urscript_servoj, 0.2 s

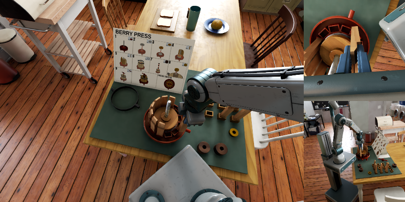R joints 8 15 79 135 -22 44 -60, 200 290 235, 0 0 -100, -56 -83 0, 10. Torso joints 520. Base. Head 52 61. Camera -37 202 763, 30 38 -87, 79 -61 0
servoj([0.1331, 0.2623, 1.3741, 2.3542, -0.3776, 0.7728, -1.0388])
rq_move(233)
set_torso([0.520])
set_base([0.000, 0.000, 0.0000])
set_head([0.9114, 1.0621])

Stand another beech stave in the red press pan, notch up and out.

servoj([-0.0154, 0.2678, 1.3743, 2.3368, -0.3614, 0.7908, -0.9671])
rq_move(255)
set_base([0.000, 0.000, 0.0001])
